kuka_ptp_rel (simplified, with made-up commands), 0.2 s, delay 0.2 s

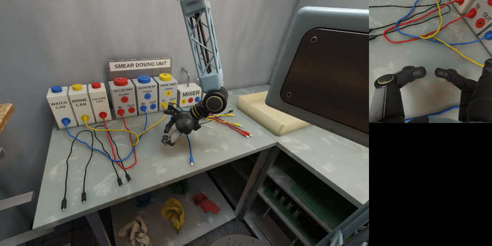R joints 0 78 -9 123 -35 -64 72, 590 37 862, 55 39 -74, 69 -71 14, 19, tips 0 -22 158, 30 124 157, 0 20 160, -30 125 157. Torso joints 803. Camera 119 391 1332, 59 -58 -56, -67 -74 7

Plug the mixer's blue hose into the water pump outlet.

PTP_REL {A1 0.10, A2 -0.34, A3 -3.79, A4 -2.47, A5 -13.36, A6 0.27, A7 0.11}
GRIP(18.5)
